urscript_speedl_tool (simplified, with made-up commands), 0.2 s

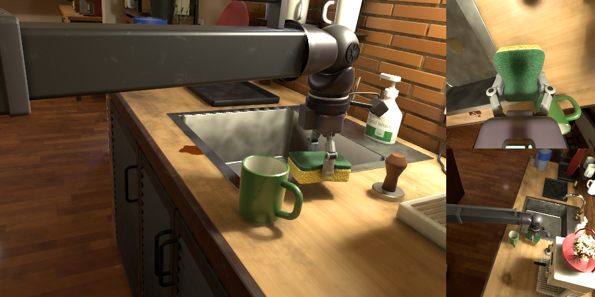R 191 263 584, 7 100 1, 19 0 -98, 50. Camera 318, 3 39 92, 100 -8 0

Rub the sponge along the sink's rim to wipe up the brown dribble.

speedl(in_tool([-0.098, -0.061, -0.007, -0.05, 0.00, 0.66]), a=5)
rq_move(108)
